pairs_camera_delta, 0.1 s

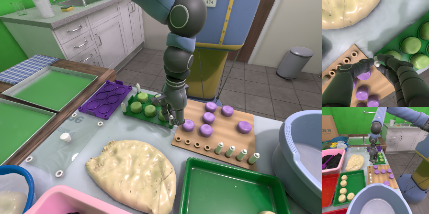R 44 45 586, 0 66 75, -44 -68 59, 5, tips 0 -14 177, 15 13 178, -15 14 178. Camera 520, -2 -69 -72

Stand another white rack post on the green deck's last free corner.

position x=+0 y=+0 z=+0 grip=-5 thumb thumb_x=+0 thumb_y=+2 thumb_z=+0 index index_x=+0 index_y=-2 index_z=-1 middle middle_x=+0 middle_y=-1 middle_z=+0
